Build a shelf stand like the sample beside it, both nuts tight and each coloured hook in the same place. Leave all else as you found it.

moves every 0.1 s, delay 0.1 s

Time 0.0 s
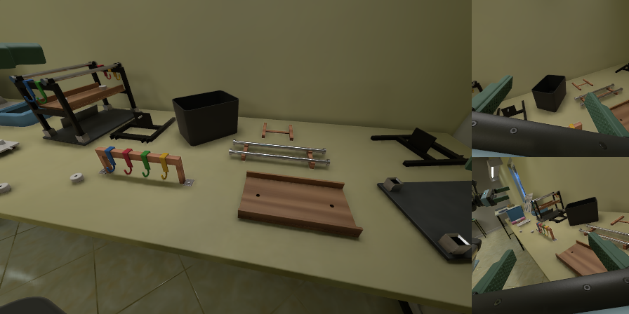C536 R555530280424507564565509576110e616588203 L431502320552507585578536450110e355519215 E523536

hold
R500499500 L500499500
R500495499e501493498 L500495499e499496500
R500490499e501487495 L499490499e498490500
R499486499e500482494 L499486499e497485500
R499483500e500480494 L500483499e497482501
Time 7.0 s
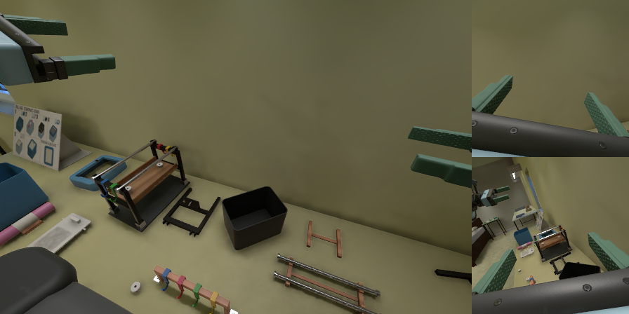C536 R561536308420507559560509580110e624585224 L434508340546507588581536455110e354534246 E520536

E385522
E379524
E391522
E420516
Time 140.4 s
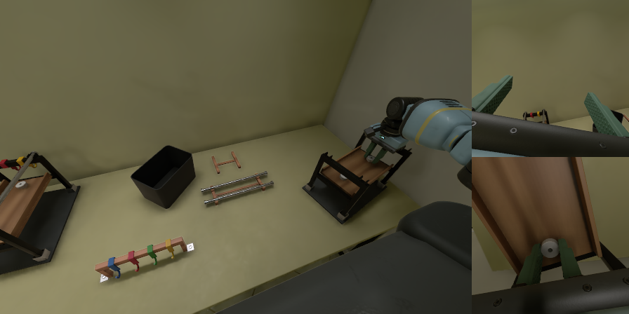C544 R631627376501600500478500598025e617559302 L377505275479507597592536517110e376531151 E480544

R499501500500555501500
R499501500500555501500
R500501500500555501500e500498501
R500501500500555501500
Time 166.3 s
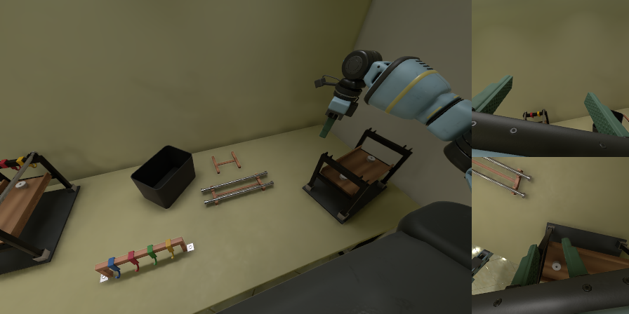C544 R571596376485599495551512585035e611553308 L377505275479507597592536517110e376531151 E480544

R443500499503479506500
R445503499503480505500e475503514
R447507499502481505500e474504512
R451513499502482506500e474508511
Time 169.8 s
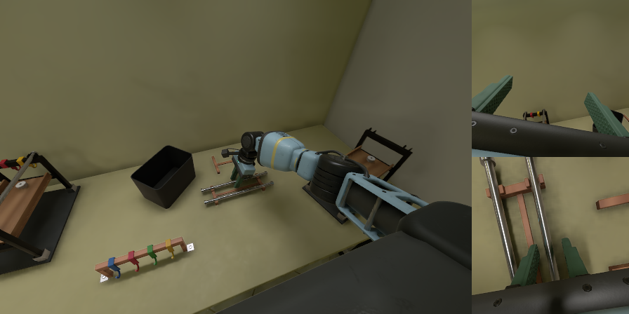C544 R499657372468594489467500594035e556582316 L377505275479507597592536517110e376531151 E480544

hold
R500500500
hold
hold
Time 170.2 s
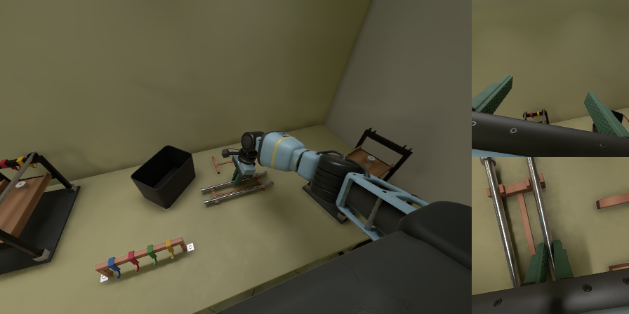C544 R499657372468594489467500594011e556582316 L377505275479507597592536517110e376531151 E480544

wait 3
R500499500
R500496500
R500490500
R501484500
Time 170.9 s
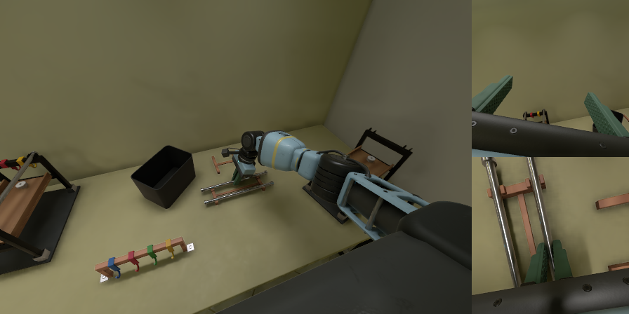C544 R499656372468594489467500594011e557582316 L377505275479507597592536517110e376531151 E480544

R505476501
R509469503
R515461505500499500500
R521457506500498500500e525480506
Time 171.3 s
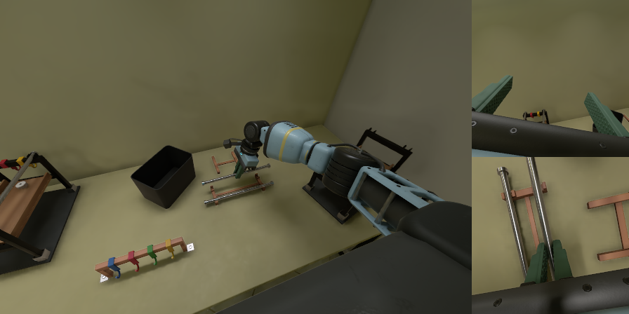C544 R502644373468594489467500594011e563578318 L377505275479507597592536517110e376531151 E480544

R526453508500498500500e526477506
R530452509e524477505
R532452510500498499500e522477503
R533451511500497499500
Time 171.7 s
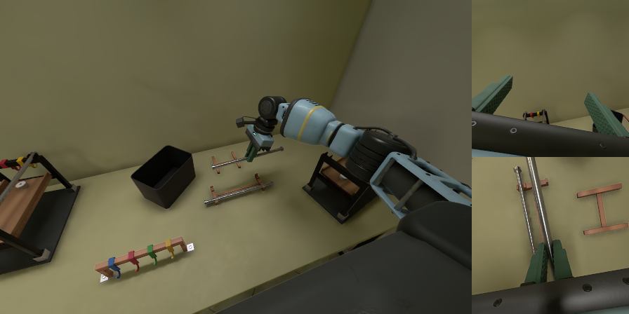C544 R516620377469594489464499593011e577566321 L377505275479507597592536517110e376531151 E480544

R535456510
R538461510500498500500
R542470509500497499500
R546478507500497499500
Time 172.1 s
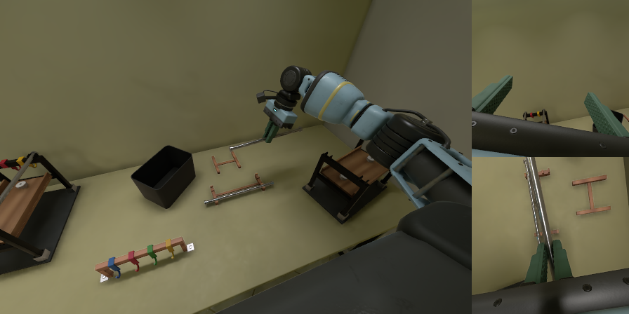C544 R530605381469594488461499592011e583560321 L377505275479507597592536517110e376531151 E480544

R551487503500497499500
R555493499500497499500e529493490
R556498493500497499500e534495486
R556500488500497499500e537497481
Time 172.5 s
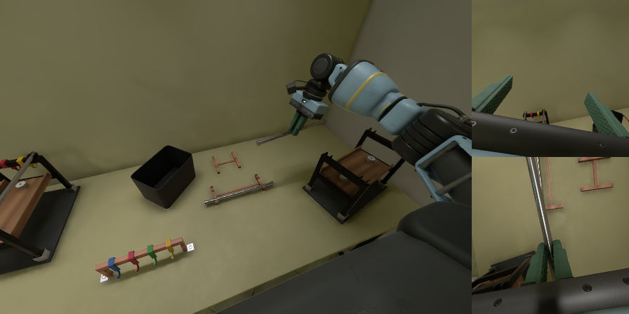C544 R553599381471595487457500590011e593556318 L377505275479507598592536517110e376531151 E480544

R555501483500497499500
R553500481500497500500
R552501478500498500500
R549500477500498499500
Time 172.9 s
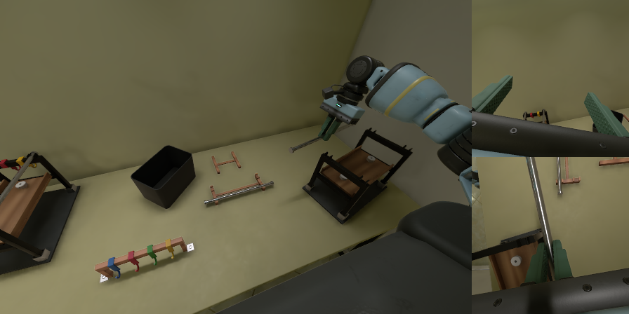C544 R577599373472595486453499588011e610555309 L377505275479507597592536517110e376531151 E480544

R548500476500498499500
R547500476500497500500
R547500476
R545501477500498499500
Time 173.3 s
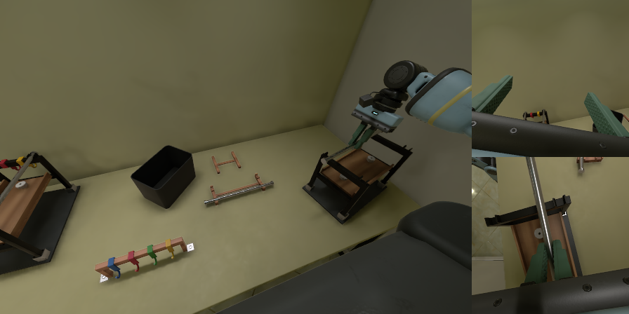C544 R599599363474595486450499587011e624553296 L377505275479507597592536517110e376531151 E480544

R541503479500498499500
R535505482
R528506486500499500500
R520506490
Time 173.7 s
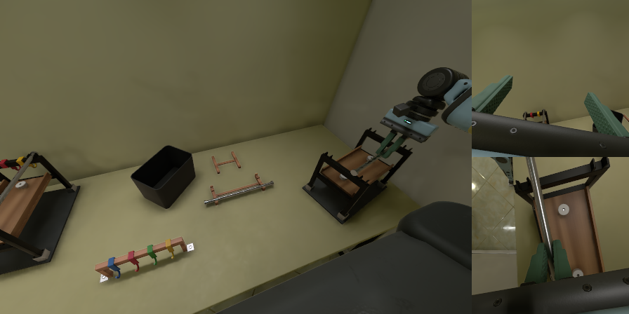C544 R616601354475596485448499586011e632550286 L377505275479507597592536517110e376531151 E480544

R511506494500499499500
R505505497
hold
hold
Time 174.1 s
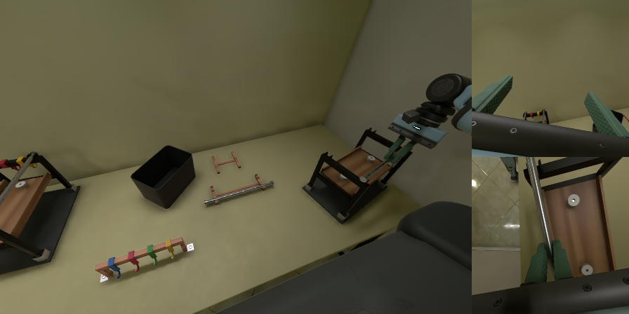C544 R620603351476596485447500585011e634549282 L377505275479507597592536517110e376531151 E480544

hold
R500501501
R499503501
R499504501
R499505501
R500506500
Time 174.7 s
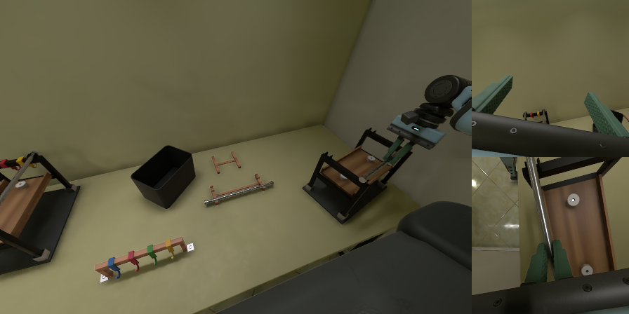C544 R620604352476596485447500585011e633549283 L377505275479507597592536517110e376531151 E480544

R500506500
R501504500
R502503501
R504502502
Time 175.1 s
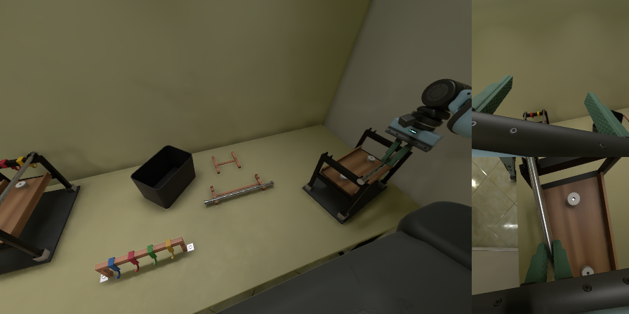C544 R620607352476596485447500585011e633549283 L377505275479507597592536517110e376531151 E480544

R504501503
R503501502500500501500
R502502501499500502500
R501504501498501502500
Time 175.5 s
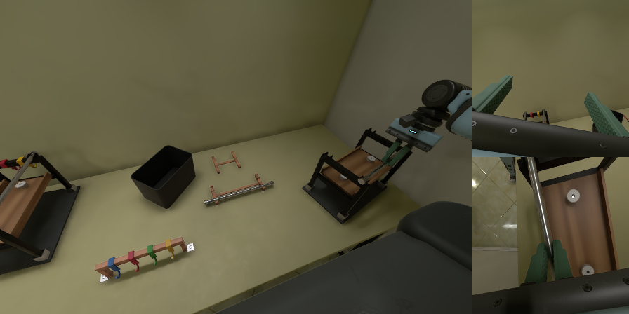C544 R621607353475596485447499585011e633550284 L377505275479507597592536517110e376531151 E480544

R501505501498500502500
R501505501499500502500
R501505500
R500506500
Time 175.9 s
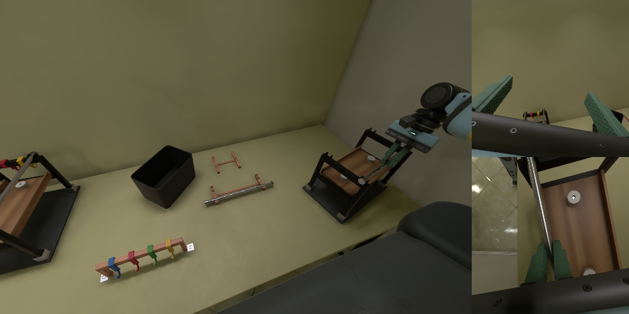C544 R621609353471594482447500585011e631552286 L377505275479507597592536517110e376531151 E480544

R500506500500501500500
R500507500
R501500501
hold
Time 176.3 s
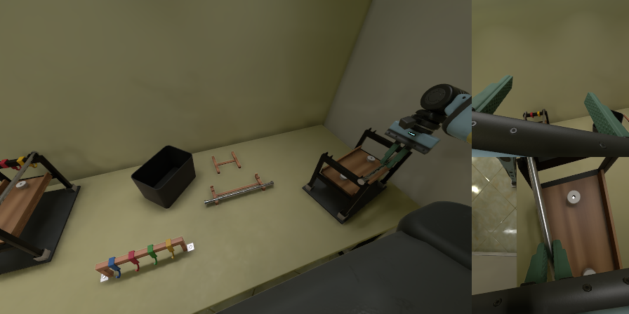C544 R621610353471594483447499585011e632552286 L377505275479507597592536517110e376531151 E480544

hold
hold
hold
hold
R501501501500500500523
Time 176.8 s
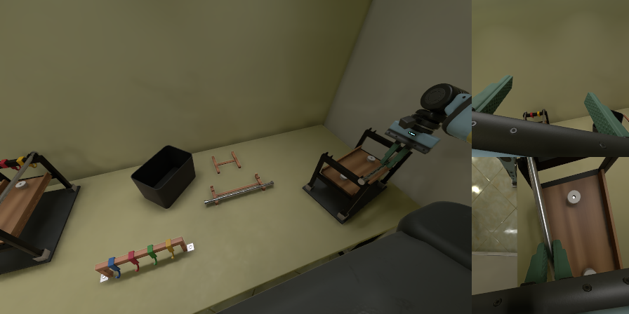C544 R621610353471594482447500585011e631552286 L377505275479507597592536517110e376531151 E480544

hold
hold
hold
R500499500
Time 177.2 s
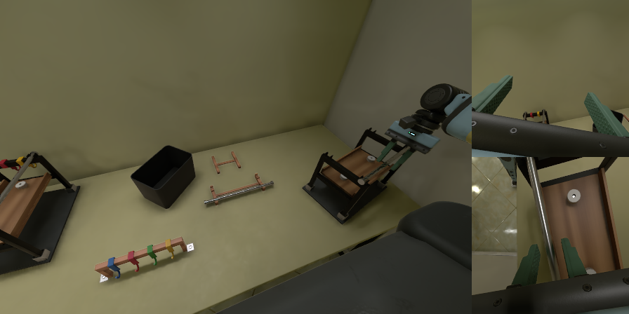C544 R621610353471594482447500585034e631552286 L377505275479507597592536517110e376531151 E480544

R500497500
R502493501
R503487502501501500500
R504480503
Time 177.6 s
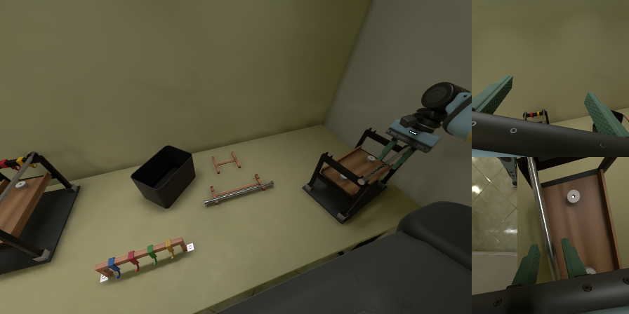C544 R622608353471594482447500585034e631552286 L377505275479507597592536517110e376531151 E480544

R504473503502500499500
R500469504502501500500
R493468503502502501500
R483472503501502501500
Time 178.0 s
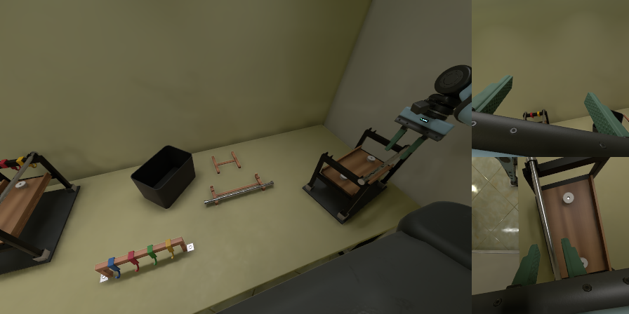C544 R623597354471594485448497586034e631549286 L377505275479507597592536517110e376531151 E480544

R472479503500502502500
R460486503500502503500
R450493503499503504500
R444498503497503505500
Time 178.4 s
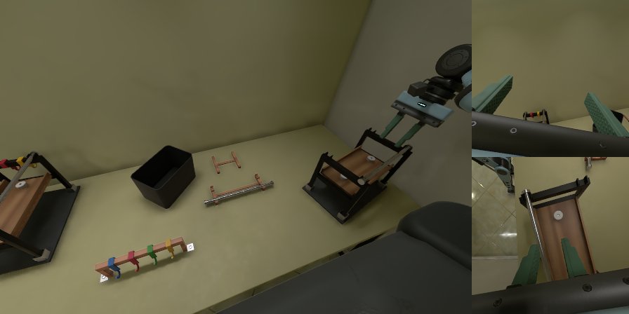C544 R611587356468594487451495587034e631548287 L377505275479507597592536517110e376531151 E480544

R443500503497503505500
R443500503497503505500e489504514
R444500502497503505500
R444499502498503505500
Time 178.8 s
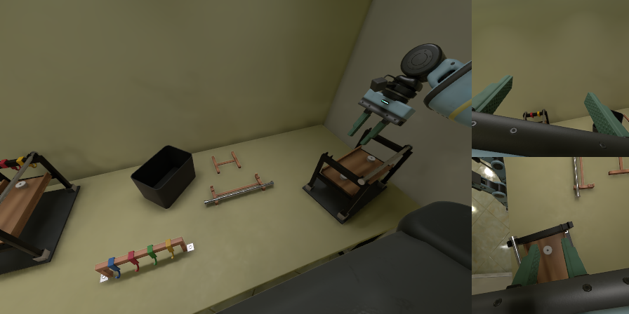C544 R586587358461591485456496590034e627551293 L377505275479507597592536517110e376531151 E480544

R444500502497503504500
R444501503497503504500
R446503503498502504500
R450507503498502504500
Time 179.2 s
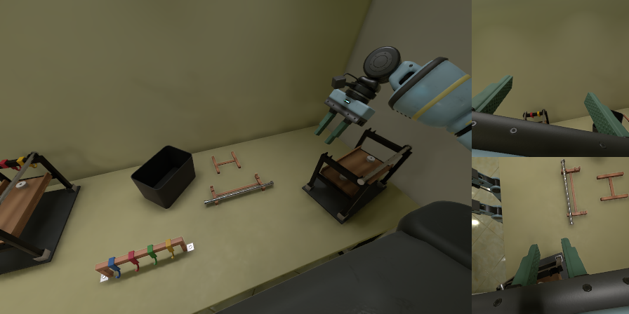C544 R558587359453587483461497592034e617556303 L377505275479507597592536517110e376531151 E480544

R454513502498502504500e482509514
R460522502498502504500e484510511
R466530502498502503500
R470537502498502503500
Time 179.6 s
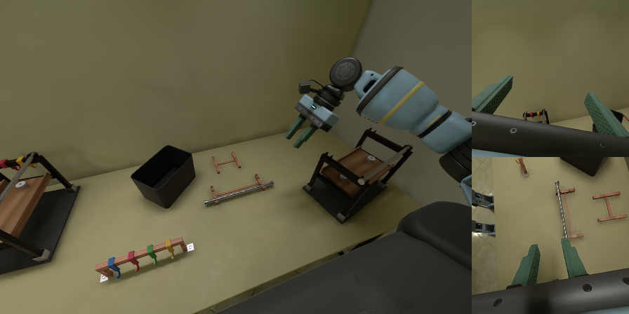C544 R540593360449584482463498593034e611559307 L377505275479507597592536517110e376531151 E480544

R474542502
R476544502499501502500
R475545501499501502500
R476544501499502502500
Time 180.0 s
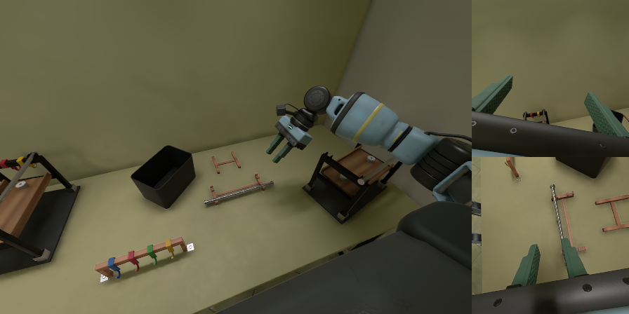C544 R528611361446582481465499594034e603568310 L377505275479507597592536517110e376531151 E480544

R477542502499502502500
R479538502499501502500
R483532501e483512503
R487523501500501501500
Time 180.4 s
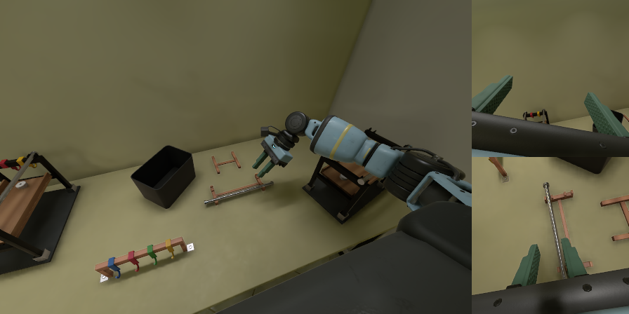C544 R518630362443580480467500594034e594577311 L377505275479507597592536517110e376531151 E480544

R492514501
R496509500
hold
hold
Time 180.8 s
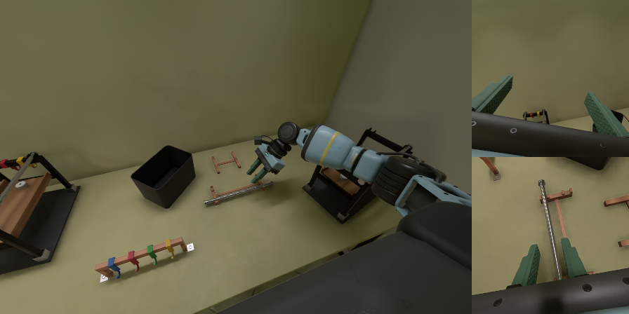C544 R514637362442579480468500595034e590580312 L377505275479507597592536517110e376531151 E480544

hold
hold
R498503499
R495507498
R492514497
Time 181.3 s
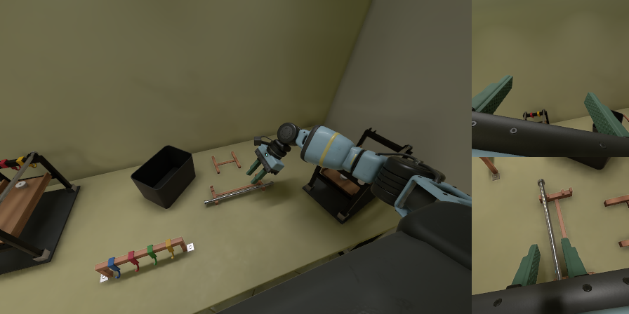C544 R514638362442579481468499595034e590580312 L377505275479507597592536517110e376531151 E480544

R489519496
R487521496
R488521496500500501500
R490519496
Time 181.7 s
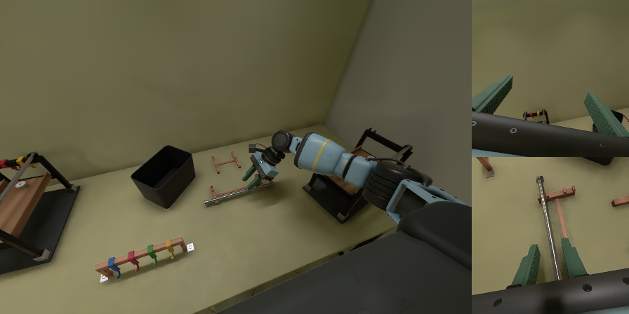C544 R509645360442579480467500595034e586584311 L377505275479507597592536517110e376531151 E480544

R491517497
R492515498
R493513498
R495509498
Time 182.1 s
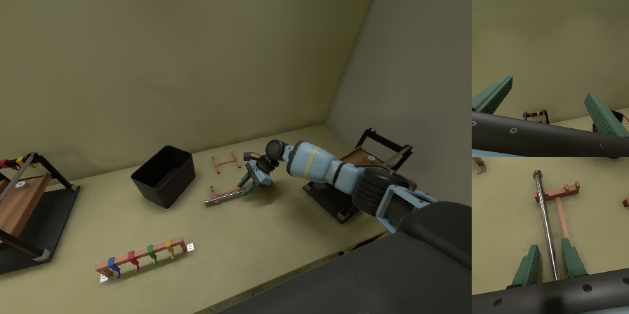C544 R505653359442579480467500595034e581588310 L377505275479507597592536517110e376531151 E480544

R497506499
hold
hold
R500500500500500500466
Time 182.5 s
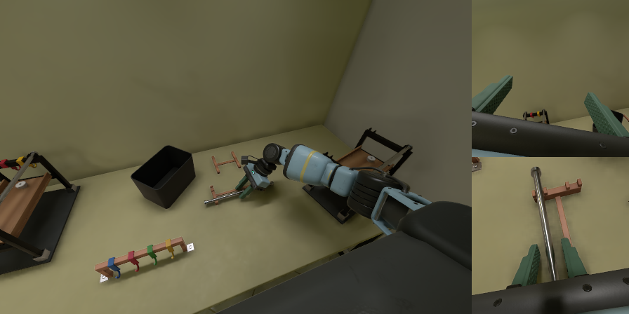C544 R504656358442579480467499595034e579589310 L377505275479507597592536517110e376531151 E480544

hold
hold
hold
hold
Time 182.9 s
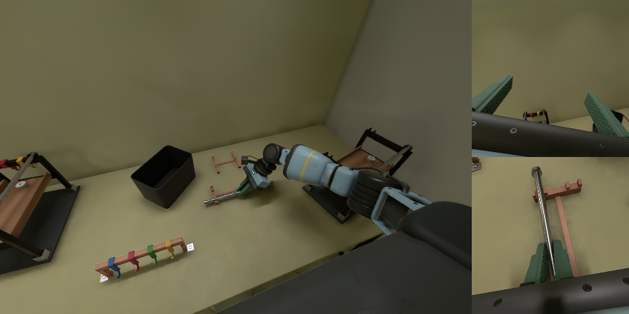C544 R503656358442579480467499595011e579589310 L377505275479507597592536517110e376531151 E480544

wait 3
R500498500
R500496500
R500492500
R500487500
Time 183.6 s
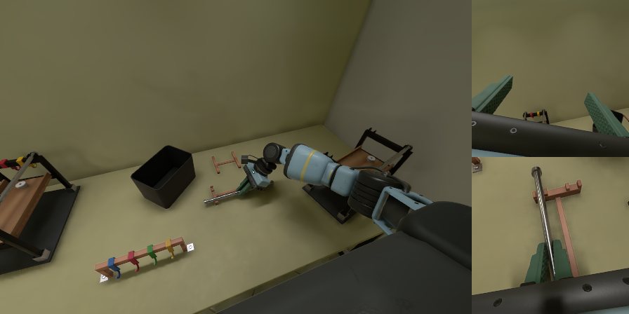C544 R504655358442579480468499595011e579589310 L377505275479507597592536517110e376531151 E480544

R500479500
R500473500e510486505
R500468500
R500466499
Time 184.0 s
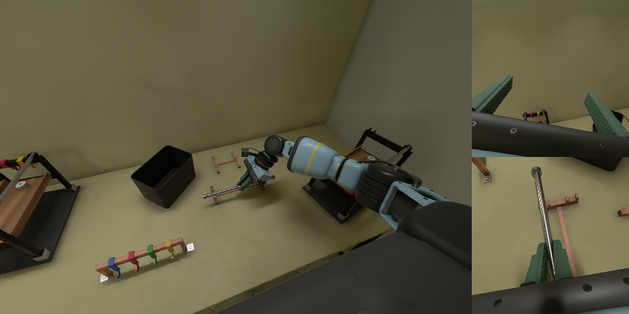C544 R503643359442579481468499595011e584583312 L377505275479507597592536517110e376531151 E480544

R500468499
R500472500
R500481500
R500489500
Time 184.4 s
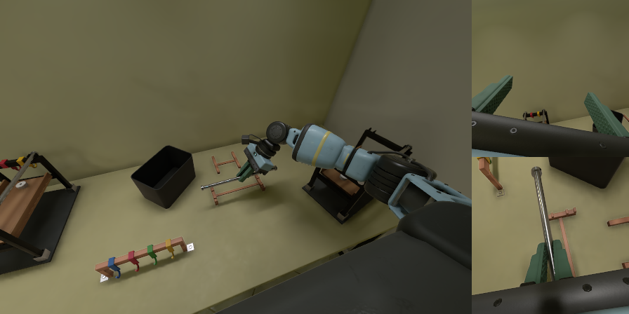C544 R503632358442579481467499595011e587580313 L377505275479507597592536517110e376531151 E480544

R499494500
hold
R500500500
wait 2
B502496500
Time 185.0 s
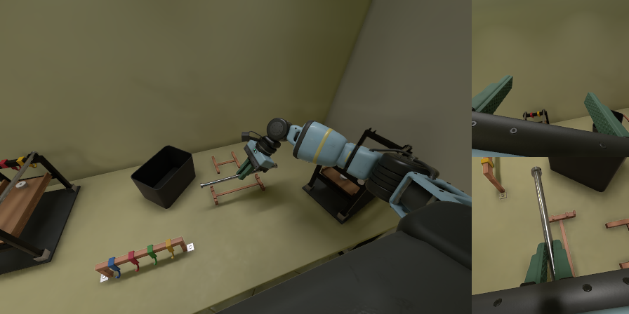C544 R503630358441579480467499595011e587579313 L377505275479507597592536517110e376531151 E480544

B506490500
B510482500
B513476500
R502501502499500500500 B515471499
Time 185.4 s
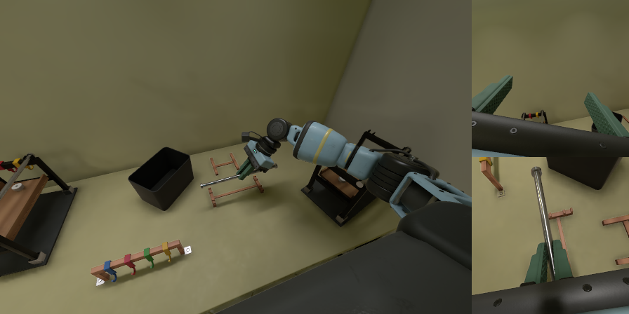C544 R503630359442579481468499595011e588579314 L377505275479507598592536517110e376531151 E480544

B517469499
B518468500
B517469500
B516471499
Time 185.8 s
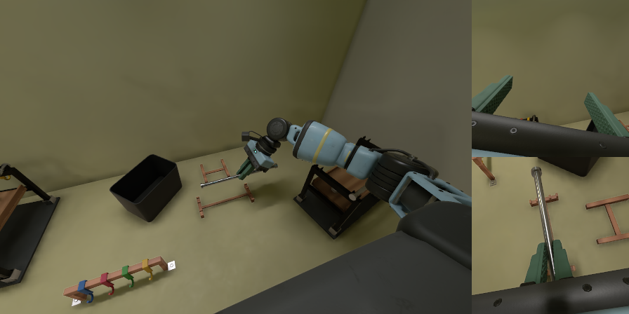C544 R503630359442579480468500595011e587579313 L377505275479507597592536517110e376531151 E480544

B513475499
B510481500
B507488500
hold
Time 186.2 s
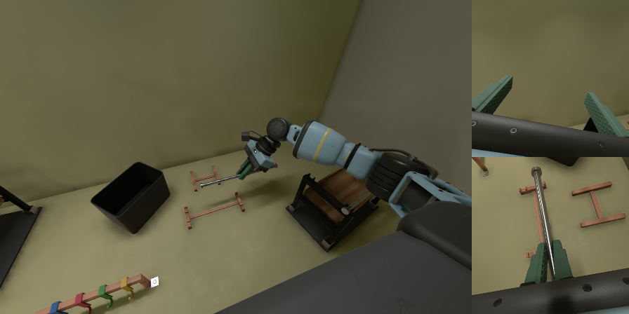C544 R503630358441578480467500595011e587579313 L377505275479507597592536517110e375531151 E480544

hold
hold
hold
hold
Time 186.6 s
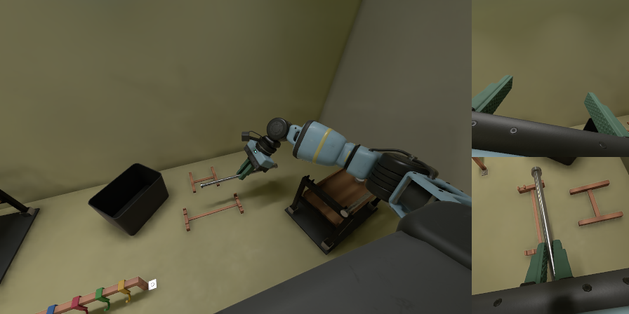C544 R503630359442579480468500595011e587579314 L377505275479507597592536517110e376531151 E480544

hold
hold
hold
hold
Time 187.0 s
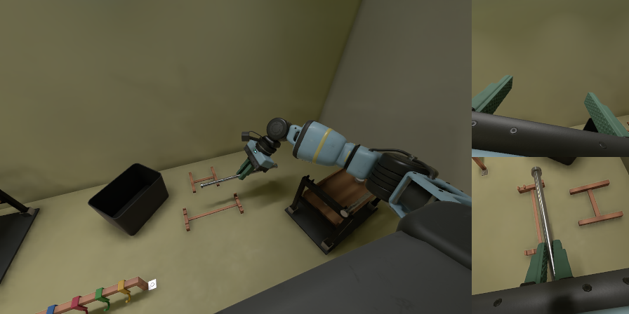C544 R503630358442579480467500595011e587579313 L377505275479507597592536517110e376531151 E480544

hold
R505498500
R511495499500499500500
R519492499500498500500
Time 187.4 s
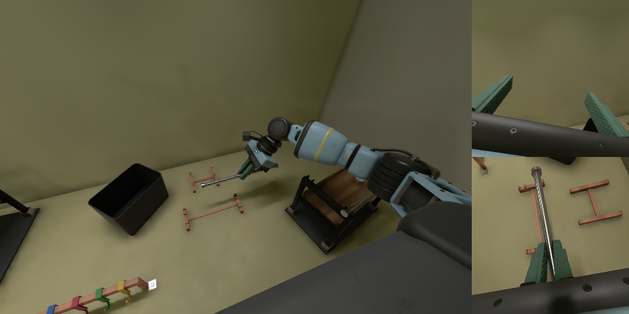C544 R505629358442579480467500595011e588578313 L377505275479507597592536517110e376531151 E480544

R527489498500498499500
R538485497500497499500
R546481497500496499500
R551479497500495499500
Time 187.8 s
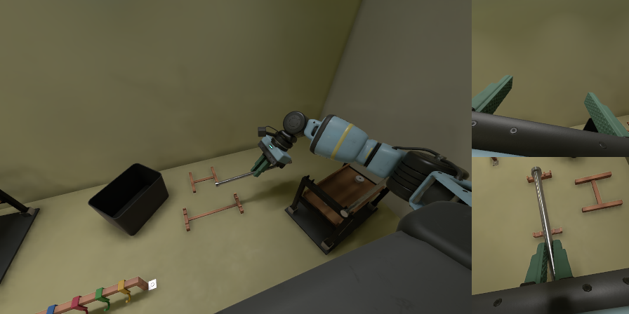C544 R519624357443579478464500593011e597575311 L377505275479507598592536517110e376531151 E480544

R553478497500495499500
R553479497500495499500
R553479497501495499500e527481486
R552479497500496499500e524480487
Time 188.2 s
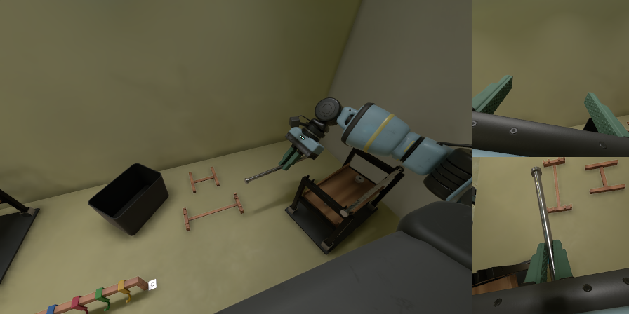C544 R542614356446580474457500590011e610569305 L377505275479507597592536517110e376531151 E480544

R551479497500496499500
R549481497500495499500
R546482497500496499500
R540486498500497499500
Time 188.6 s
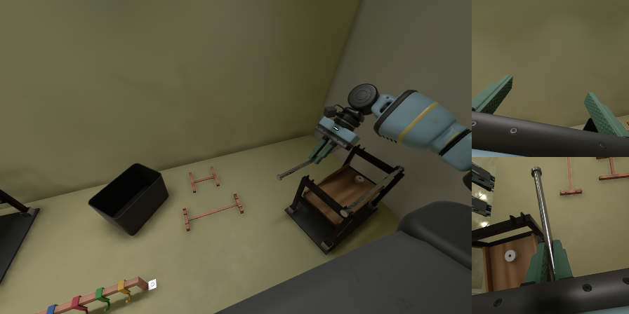C544 R564605354449581471451500587011e619561299 L377505275479507597592536517110e376531151 E480544

R534490498501497499500
R526495499500497499500
R519498499
R510502500500499500500
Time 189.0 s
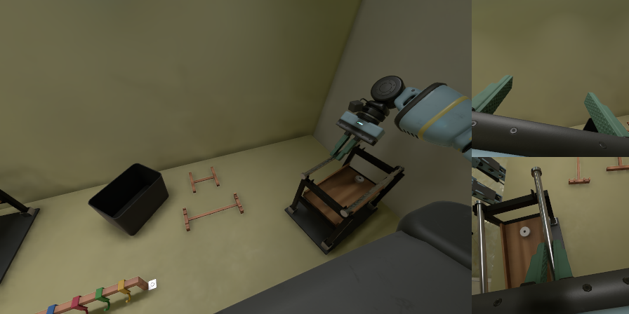C544 R578602353451582470447500585011e623558295 L377505275479507597592536517110e376531151 E480544

R504503500
R501502500
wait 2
R500501500
R499503500
